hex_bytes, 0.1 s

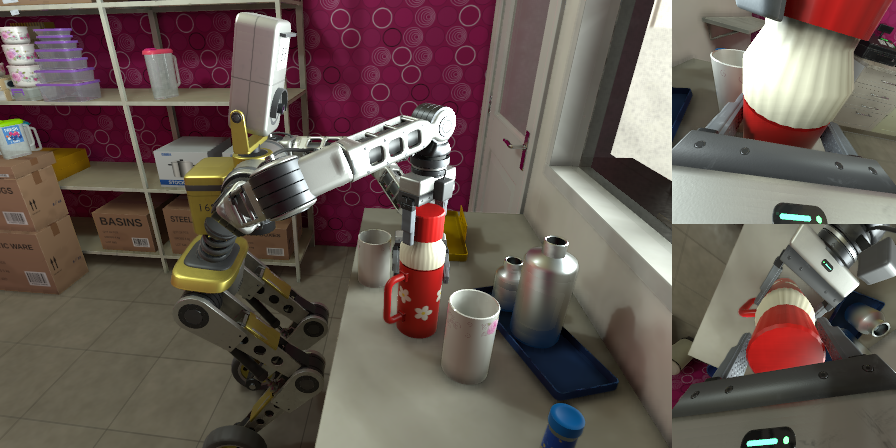R 164 365 703, 0 100 0, 74 0 67, 86. L 164 464 695, -15 15 -98, -99 0 15, 88. Base. Camera 1340, -1 44 90, 100 2 0

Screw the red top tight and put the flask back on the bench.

80080080080080273A3888008008008008008004AF800800800
